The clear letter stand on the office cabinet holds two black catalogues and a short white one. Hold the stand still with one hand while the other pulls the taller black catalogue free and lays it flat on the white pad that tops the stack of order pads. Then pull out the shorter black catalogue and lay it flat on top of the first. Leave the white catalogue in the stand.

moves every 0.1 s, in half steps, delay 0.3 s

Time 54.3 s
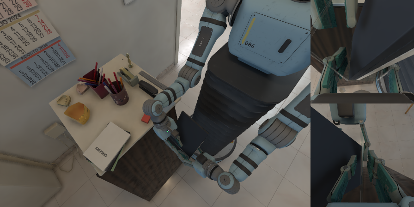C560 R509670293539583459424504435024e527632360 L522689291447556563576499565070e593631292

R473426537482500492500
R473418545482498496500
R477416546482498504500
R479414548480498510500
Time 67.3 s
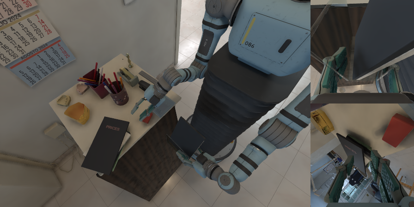C560 R468654327433563462574559467038e544648385 L522689291447556563576499565070e593631292

R540496505469542435500
R542494503471542433500
R542490503473544433500
R542488503475544432500
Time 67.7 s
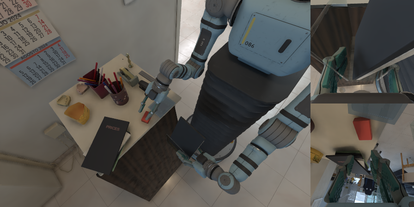C560 R476654328452578460576514436038e536646385 L522689291447556563576499565070e593631292

R542486503479542434500
R548484503481542432500
R550482501481544432500
R554480499483544430500
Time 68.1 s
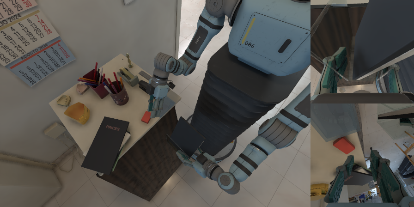C560 R485652329477586454548469418038e526643389 L522689291447556563576499565070e593631292

R556480497485544428500
R558478497487544428500
R558478495487544430497
R556478493489542432500
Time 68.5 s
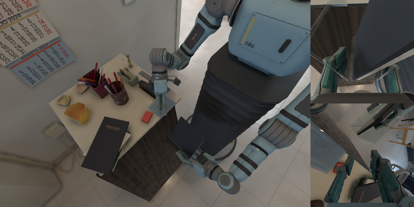C560 R495649329501584446501446416038e519641397 L522689291447556563576499565070e593631292

R552480493491538436493
R540484493495528452500
R526488495497518468500
R514494498498510482500
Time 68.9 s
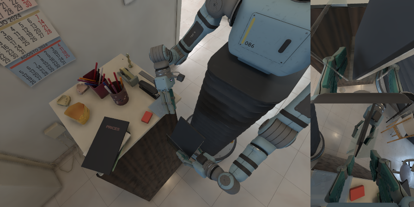C560 R507644328521574436451451428035e518640405 L522689291447556563576499565070e593631292

hold
hold
hold
R502504494
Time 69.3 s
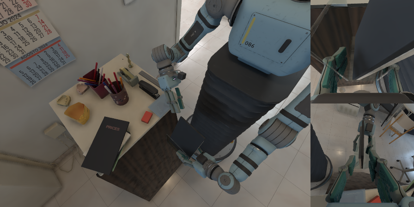C560 R513642327528566430430465438031e520640409 L522689291447556563576499565070e593631292

R506512486500500500497
R510522476
R513528470500500500496
R515528468
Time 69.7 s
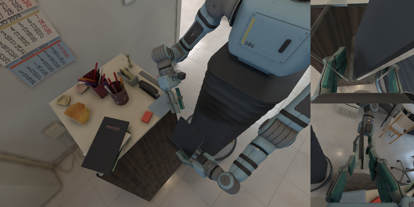C560 R513642326528566430429465439031e520641409 L522689291447556563576499565070e593631292

R513526472
R510520480
R506512488
R502504494
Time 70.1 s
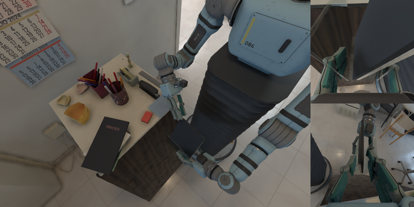C560 R515648320529565430429465438027e528645400 L522689291447556563576499565070e593631292

hold
hold
R502500502498500500473
hold
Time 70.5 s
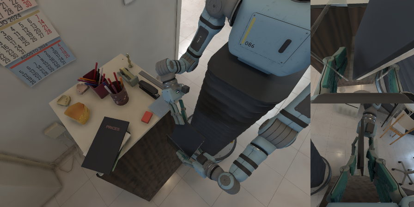C560 R516651317529565430429465438027e532646396 L522689291447556563576499565070e593631292

hold
hold
hold
hold
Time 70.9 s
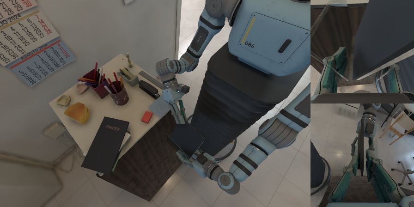C560 R516651317529565430429465439009e532646397 L522689291447556563576499565070e593631292

R498492500
R496484498502500498500
R494472498502500494500
R492462496502500490500
R488456498502498490500
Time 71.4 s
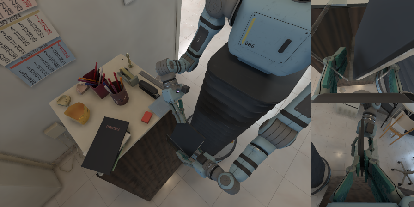C560 R516651317529565430429465439007e532646397 L522689291447556563576499565070e593631292

R486454498502498490500
R478446504500498488500
R472436511498496486500
R464428521494496484500
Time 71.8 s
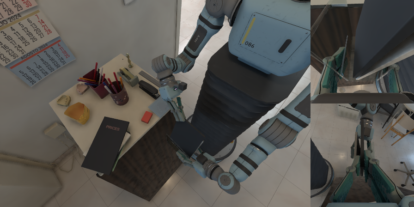C560 R514644317533565431428470438007e525643393 L522689291447556563576499565070e593631292

R459424529490496482500
R455422539486496484500
R457424543484496486500
R465436539486498488500
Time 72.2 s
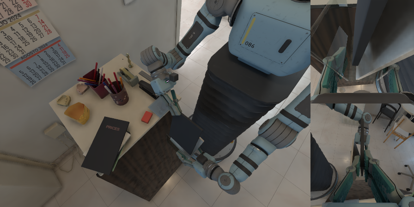C560 R509631319541561432427477436007e512636395 L522689291447556563576499565070e593631292

R477456526490498490500
R488476512
hold
hold
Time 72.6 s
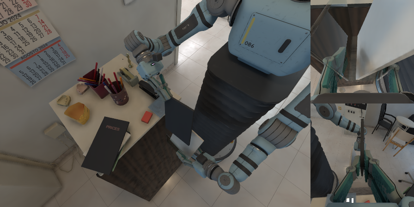C560 R500616327548550428426479436007e500624407 L522689291447556563576499565070e593631292

hold
R496502498496500508500
R490504492490498518500
R480508484485496532500
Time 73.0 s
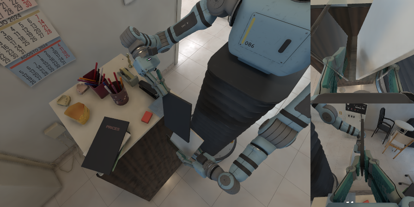C560 R498613328550547427426479436007e498622409 L522689291447556563576499565070e593631292

R472510477483494546500
R463512469479494558500
R459514465477494564500
R459516465479492566500
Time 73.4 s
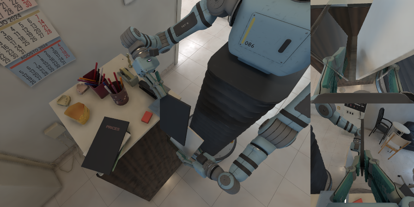C560 R496614326545548425431466436007e498623408 L522689291447556563576499565070e593631292

R459516467481492570500
R459516469481492572500
R459518471485494570500
R463518473487494570500
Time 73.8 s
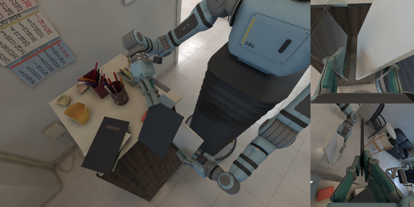C560 R488617320527553420457432441007e500625403 L522689291447556563576499565070e593631292

R467518475491492572500
R470516477495492574500
R472516479499492570500
R476514482503490572500
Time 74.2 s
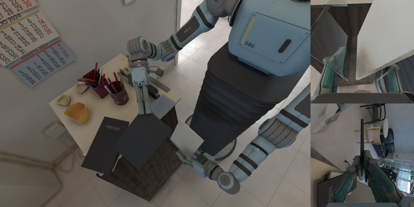C560 R479621313506552415499415448007e504629400 L522689291447556563576499565070e593631292

R480512484507490572500
R482508486511490570500
R482506486515488568500
R484504486519486570500
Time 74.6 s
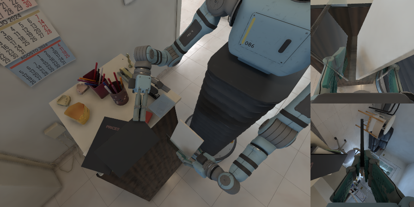C560 R473625308486549414545426450007e510634395 L522689291447556563576499565070e593631292

R486502486523486568500
R486498486529486565500
R484494486533486563500
R484492488535486559500
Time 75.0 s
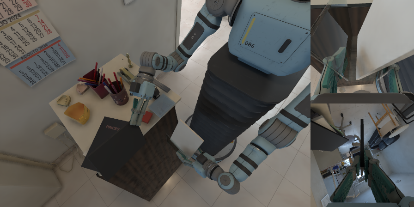C560 R469626305470547417578462450007e516638389 L522689291447556563576499565070e593631292

R482494490537486557500
R476498494541488557500
R470502501541490557500
R464508509541494557500
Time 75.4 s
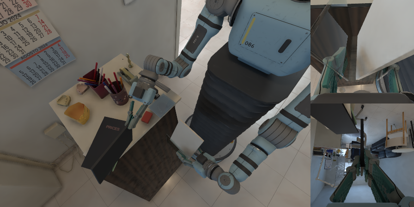C560 R466626303457549424589510456007e521638380 L522689291447556563576499565070e593631292

R458516517541498559500
R459524527539502559500
R463530537539504561500
R473534541537504561500
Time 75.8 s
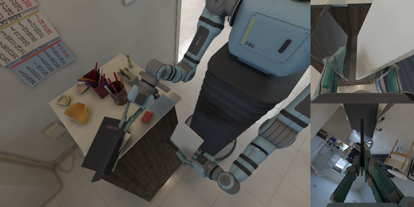C560 R459627302442549435578556473007e525638372 L522689291447556563576499565070e593631292

R483534540537500561500
R495530538535498557500
R503526532531496549500
R508520522525496538500
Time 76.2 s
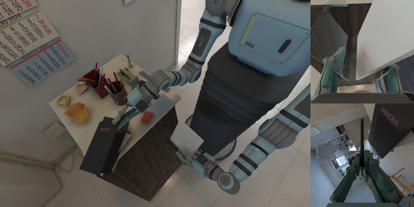C560 R451633308423537448547588493007e533642375 L522689291447556563576499565070e593631292

R508514514516496524500
hold
R502502502502500504500
hold
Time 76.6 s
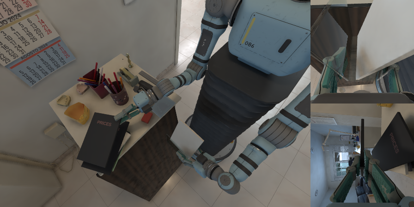C560 R451639315414518452513598515007e541647383 L522689291447556563576499565070e593631292

hold
R502508502
R500522502
R500538502498500502500
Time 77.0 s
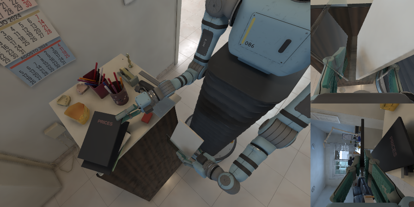C560 R451640315414516452508598518007e542647384 L522689291447556563576499565070e593631292

R500550502
R502550502
R502546502
R502532502
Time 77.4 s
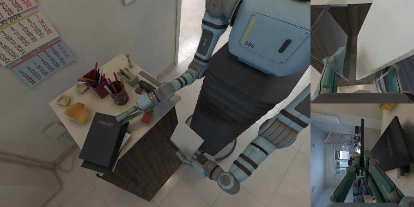C560 R451644316413515452507598518007e543647385 L522689291447556563576499565070e593631292

R500518500500500500517
R500508500
hold
hold
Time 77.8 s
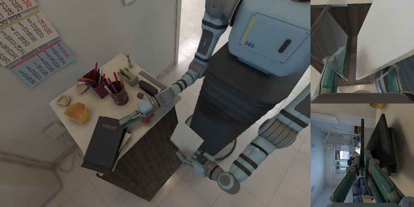C560 R451653316413514452507598517007e544648386 L522689291447556563576499565070e593631292

R500498502500500498500
R498498502504500490500
R498500500508502480507
R496500500511504466500
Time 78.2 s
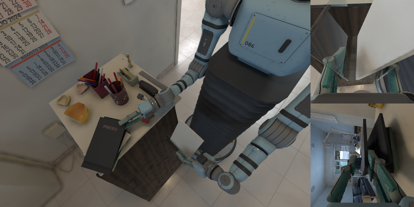C560 R451654316413514452507598517025e543648386 L522689291447556563576499565070e593631292

R494502498513504456508
R494500496515502450500
R496500496517502452503
R498500500515502460500
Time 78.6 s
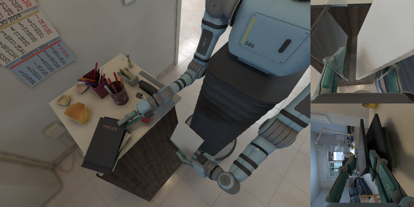C560 R450655316416528454520596521032e541647384 L522689291447556563576499565070e593631292

R498498500509502470500
R498498500506502482500
hold
hold
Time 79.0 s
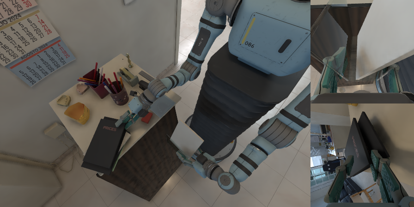C560 R449655315429558460550581530039e530642378 L522689291447556563576499565070e593631292

hold
R506500506500500498500
R514502510502500496500
R526502515506500492500
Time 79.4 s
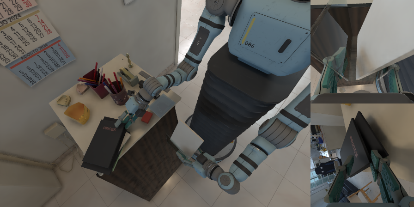C560 R449655315434565462556576532039e527640376 L522689291447556563576499565070e593631292

R534498519508500488500
R536488519508500488500
R532476517506502488500
R524462510502508486500
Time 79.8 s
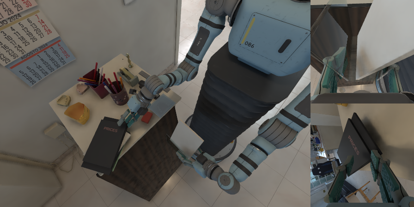C560 R453655318436568464559573534039e528641377 L522689291447556563576499565070e593631292

R516456500498516482500
R514472490491530474500
R518490482485544466500
R524504478481554462500
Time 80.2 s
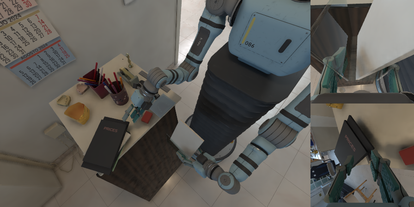C560 R459649321442574467567567533039e528641376 L522689291447556563576499565070e593631292

R528512475479560458500
R531516473481564458500
R531518473483564458500
R534518475483564458500
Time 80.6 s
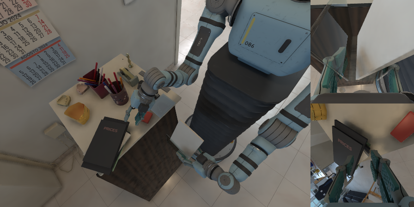C560 R463648317451584476586550501039e526635366 L522689291447556563576499565070e593631292

R532518475483564460500
R532518475483564460500
R533516473483566458500
R533512473483566456500
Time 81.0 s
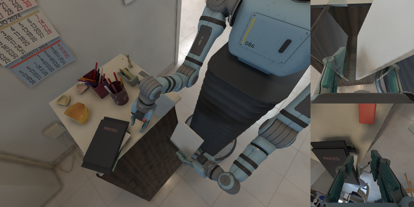C560 R469652311469594484587521455039e524629358 L522689291447556563576499565070e593631292

R531508473483564456500
R531504473485564456500
R533500473485564456500
R534496477487564456500
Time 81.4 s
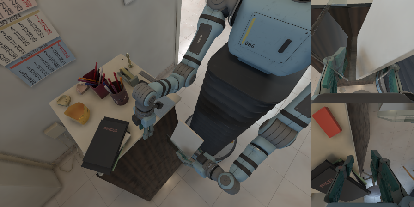C560 R476655305489598484558493419039e520624355 L522689291447556563576499565070e593631292

R536494479487564456500
R542494483491564454500
R546496487493562452500
R550502495497562452500
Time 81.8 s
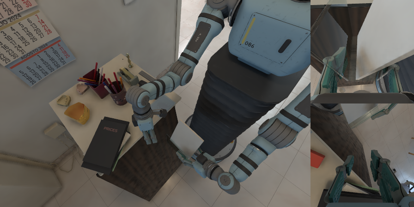C560 R483655300510596475510474404039e516621355 L522689291447556563576499565070e593631292

R554508501501564452496
R558512507507560454500
R556512511509552458493
R544510511507540466500
